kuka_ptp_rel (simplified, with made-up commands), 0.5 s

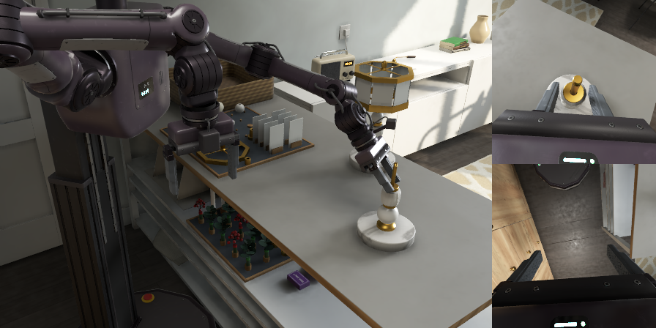R joints 159 55 -142 125 -79 33 -170, 383 -279 1120, 0 0 -100, 69 72 0, 110. L joints 62 34 -68 67 -41 -26 -96, 729 181 910, 62 -16 -77, -24 -97 1, 49. Torso joints 766. Base. Camera 710 -1023 1594, -27 83 -48, 95 31 -1

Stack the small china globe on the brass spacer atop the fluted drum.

R: PTP_REL {A1 0.08, A2 0.05, A3 0.01, A4 0.09, A5 -0.04, A6 0.01, A7 0.04}
L: PTP_REL {A1 -0.18, A2 7.64, A3 3.07, A4 13.52, A5 -6.70, A6 -3.22, A7 6.67}
